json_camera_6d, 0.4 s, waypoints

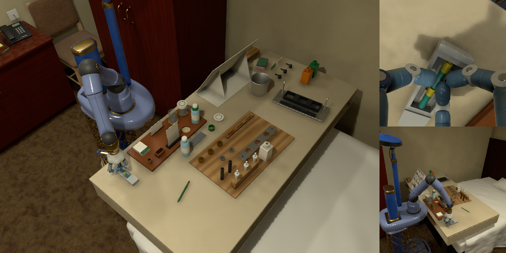R -366 221 1764, 6 67 74, 69 -56 45, 8, tips 0 -17 133, 12 7 133, -5 3 133. Base. Camera 2332, -5 -67 -74
{"arm": {"position": [-0.366, 0.221, 1.764], "rotation": [-0.720, -0.485, 0.497, 0.691, -0.563, 0.453], "gripper": 0.008, "thumb": [0.000, -0.017, 0.133], "index": [0.012, 0.007, 0.133], "middle": [-0.005, 0.003, 0.133]}, "base": [0.000, 0.000, 0.000]}

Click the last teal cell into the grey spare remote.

{"arm": {"position": [-0.368, 0.226, 1.766], "rotation": [-0.720, -0.490, 0.491, 0.692, -0.561, 0.455], "gripper": 0.000, "thumb": [0.000, -0.009, 0.133], "index": [0.006, 0.003, 0.132], "middle": [-0.004, 0.002, 0.132]}, "base": [0.000, 0.001, 0.001]}
